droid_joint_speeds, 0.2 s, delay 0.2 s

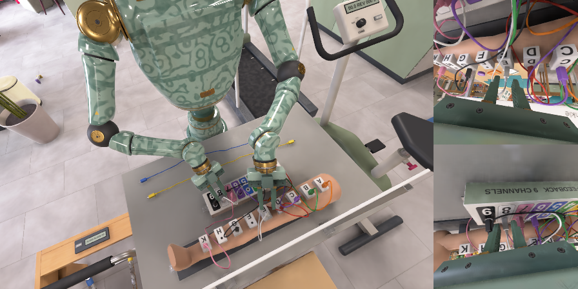R joints 35 32 -78 95 14 -61 86, 464 -105 77, 67 18 -72, -27 96 -1, 23. L joints 46 12 -64 75 32 -62 53, 587 9 166, 66 -25 -71, 42 91 7, 26. Torso joints 472. Base. Camera 716 -163 825, -52 15 -84, 40 91 -9

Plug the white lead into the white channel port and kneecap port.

[0.40, 0.24, -0.10, 0.56, 1.06, -0.74, -0.40, 0.79, 0.00, 0.34, -0.09, 0.63, 0.60, -0.81, -0.06, 0.76, -0.001, -0.001, -0.001, 0.00]
